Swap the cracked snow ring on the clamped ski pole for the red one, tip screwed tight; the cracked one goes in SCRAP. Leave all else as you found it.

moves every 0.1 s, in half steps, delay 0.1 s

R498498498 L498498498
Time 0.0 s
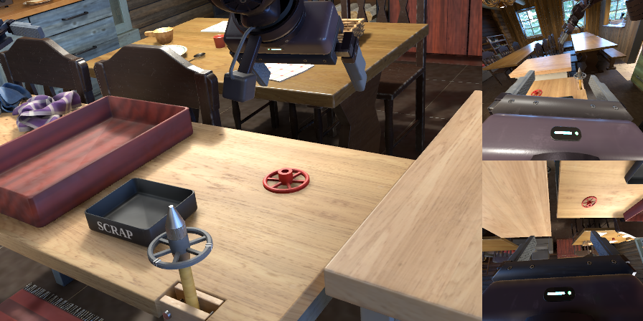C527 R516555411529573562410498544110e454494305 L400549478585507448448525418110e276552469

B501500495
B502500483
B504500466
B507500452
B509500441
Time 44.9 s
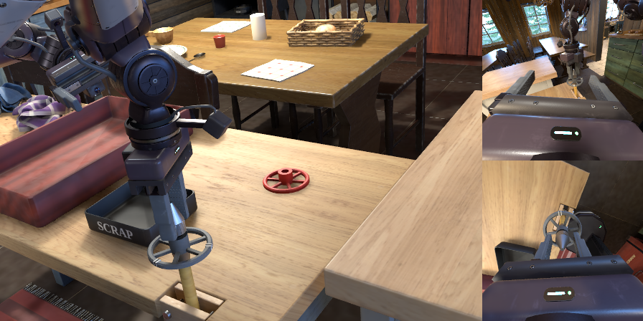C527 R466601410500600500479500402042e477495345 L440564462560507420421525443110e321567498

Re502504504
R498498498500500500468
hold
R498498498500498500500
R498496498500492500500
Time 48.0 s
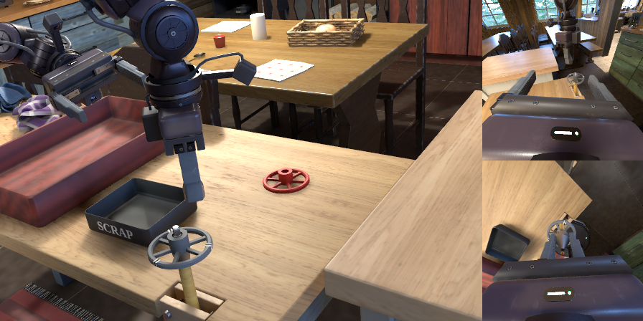C527 R478588409499600500508500400026e473491339 L444569452569521431428515432092e320569497

R573494496500534498500 L519526444509474527460
R573492496500532498500 L518526446507474527500
R573492496500532500500 L518526446507474527500
R571492496500534500500 L516526446509474527500
R567494496500532498500 L516526446509474525500
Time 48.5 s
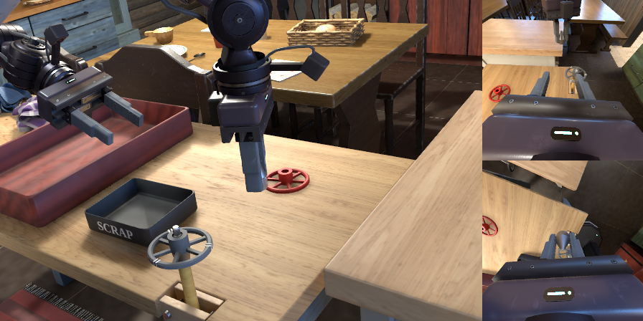C527 R499586408499600500476499403026e475492341 L449577437575545452444504417052e333572498

R553494498500524498500 L514526445509474525500
R534494498500516498500 L514524447509474527500
R516496498 L514524447507474527500
R502498498500502500500 L512524447507474527500e633456479
L512524447507474527500e632426477
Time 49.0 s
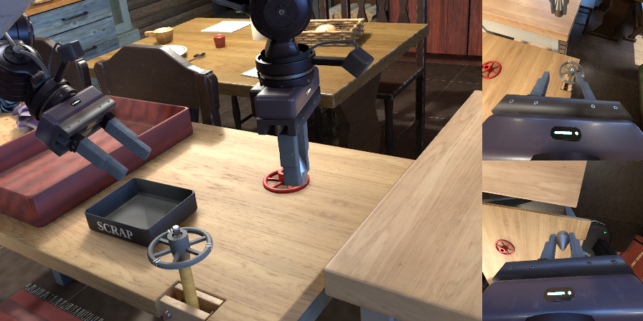C527 R508586408500600500463500407026e475493343 L454584421570566474466499406052e366567494

L514526451507476525500e623408464
L517528458508478521500e599414463
L522534466506484517500e571430464
L533542478503490510500e543450473
L538550486e522472486
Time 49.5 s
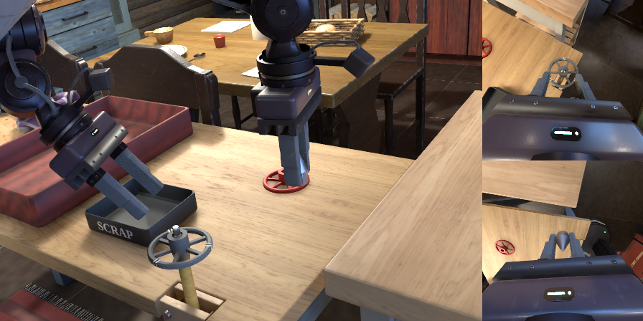C527 R508586408500600500463500407026e475493343 L461594411560579490483501401052e390546485

L531544492498500500500e506496497
Re506508503 L521536494e500512498
L510532497
L504526498
L500514498
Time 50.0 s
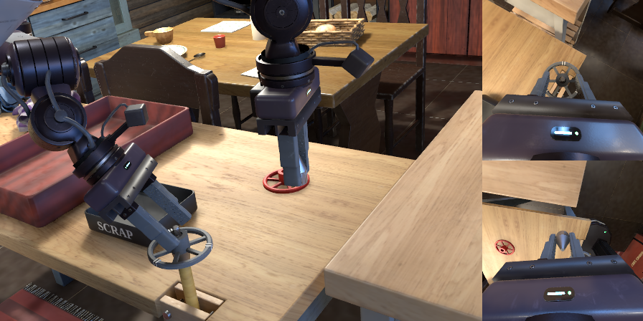C527 R508586408500600500463500407026e476494343 L467605410560579490483500401052e392548483

hold
hold
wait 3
R494496501 L494496499
hold
hold
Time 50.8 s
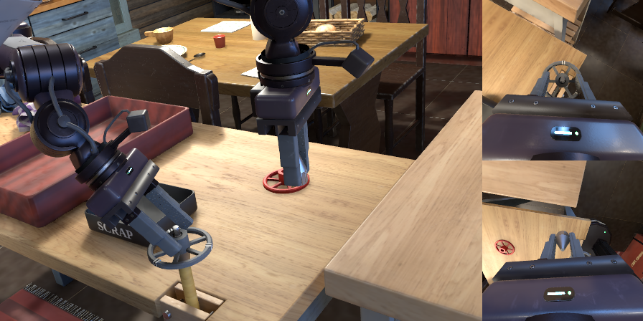C527 R508585408500600500463500407026e476494343 L467605409560579490483500401052e391548483

hold
L498498500500500500460
L498498500500500500460
L496498500500500500460
hold
L498498502500500500460
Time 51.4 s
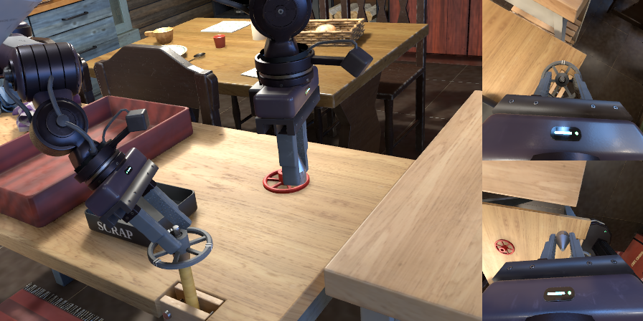C527 R508585408500600500463500407026e476494343 L467605409560579490483500401029e391548483

L498498502500500500471
hold
hold
L496494500
L496478500
L498462500
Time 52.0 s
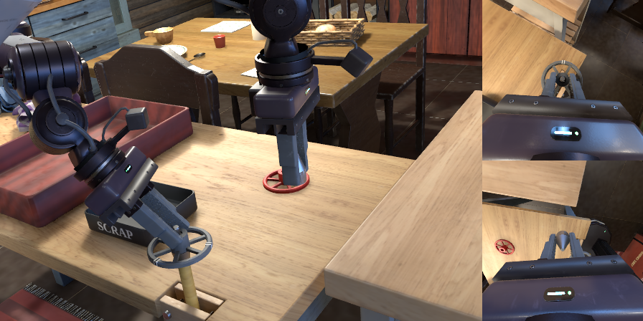C527 R508585408500600500463500407026e476494343 L467603410560579490483500402025e392547483

L498450500
L496446504
L488450521500494498500e492450513
L479460544500486498500e481428524
L468488569500478500500e466446532
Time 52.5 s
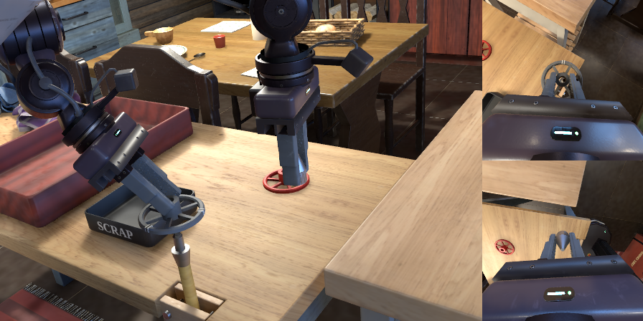C527 R508585408500600500463500407026e476493343 L465590414561579493488500401025e390535486

L460518586500472502500e457482537
L457532592500470500500e453484537
R498498500 L457532592500470500500e452484535
L457532590500470500500
L457532590500470500500
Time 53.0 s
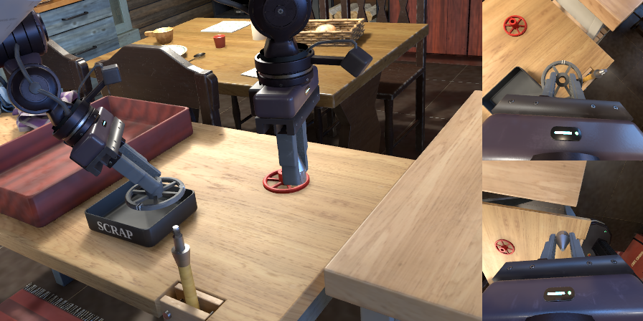C527 R508586408500600500463500407026e476494343 L454598439561579510516500401025e376531496

L457534590500470500500
L457536590500472500500
L458536586502484500500
L461534578
L469528561
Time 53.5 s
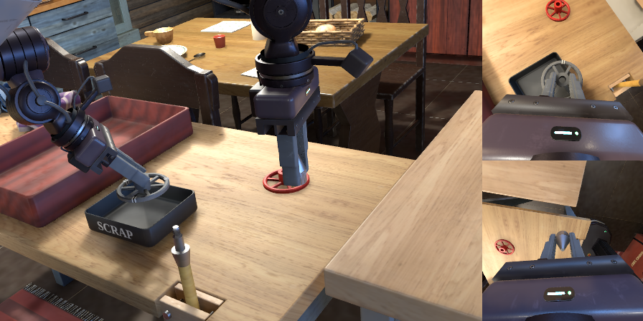C527 R508586408500600500463500407026e476494343 L443608464558579522534500406025e356537505

L477520542
L488510521
hold
hold
hold
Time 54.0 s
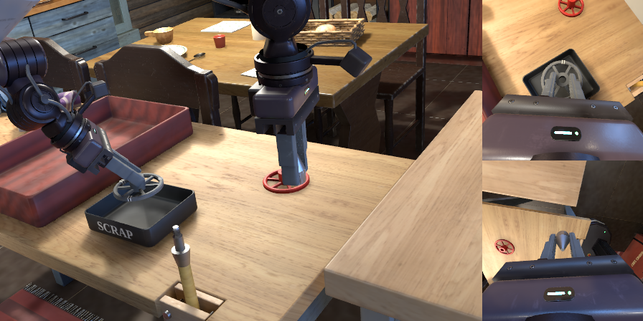C527 R508586408500600500463500407026e476494343 L440611469558579521534500406025e347539506

hold
hold
L498524500
L498552498
L498560498
L498554500
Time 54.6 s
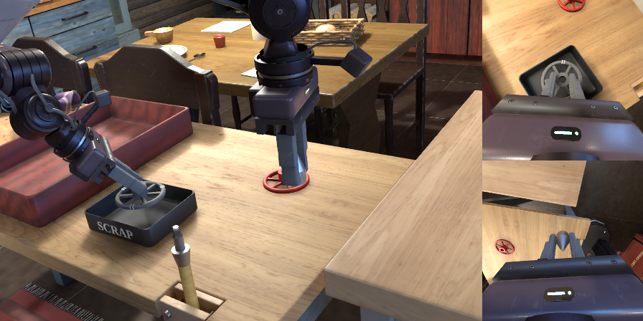C527 R508586408500600500463500407026e476494343 L441619469558579521534501406025e347543506

L498540500
L496526500
L496512500
hold
hold
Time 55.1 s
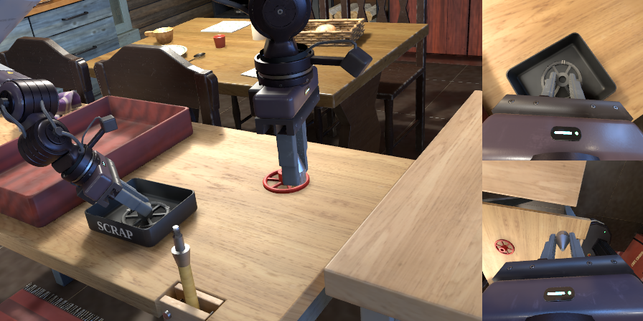C527 R508585408500600500463500407026e476494343 L441626469558579521534500406025e347547506

hold
L498502500500500500527
hold
hold
hold
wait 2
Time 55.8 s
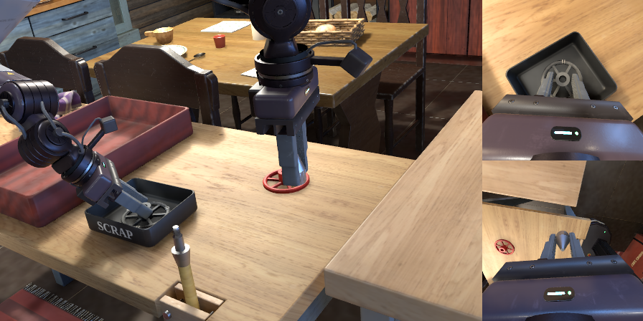C527 R508586408500600500463500407026e476494343 L441627470558579521534501406050e347547506

hold
hold
L494482497
R498498500 L490454497
L496432498
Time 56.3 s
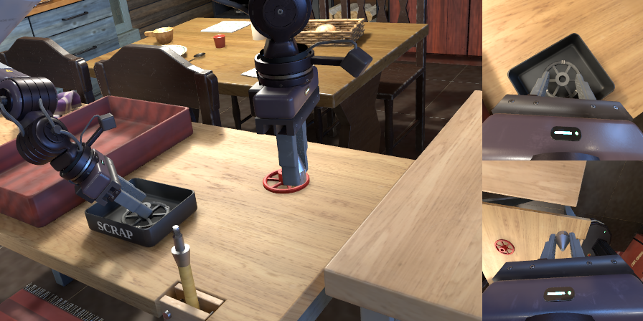C527 R508586408500600500463500407026e476494343 L440622469558579521534500406052e346545506

L510422501
L537440510
L570474520500500500500
L592496525e562498489
L596502527500502498500e560498485
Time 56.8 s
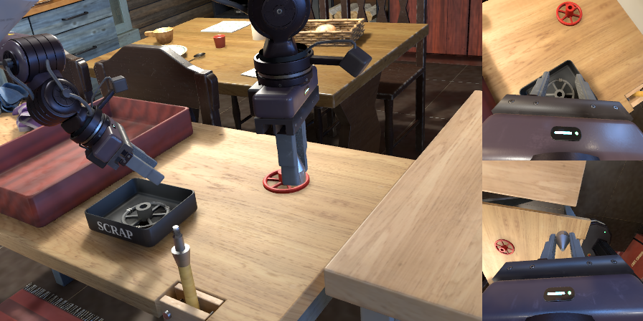C527 R508585408500600500463500407026e476494343 L454611473558579521534500406052e356540505

L594502527
L592502527500502496500
L592502527
L593502529
L592502527502502498500
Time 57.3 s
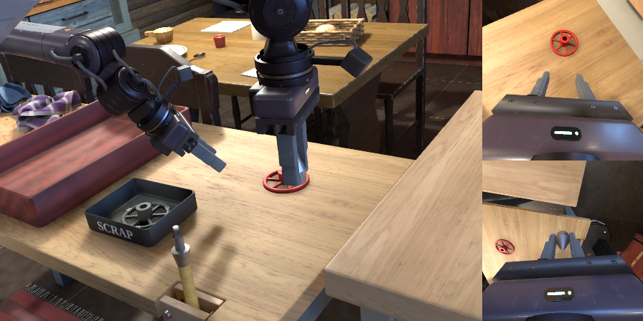C527 R508585408500600500463500407026e476494343 L481612481559578520533500406052e373541498

L590502526502502496500
L578502523
L554502518
L531500512
L509498505
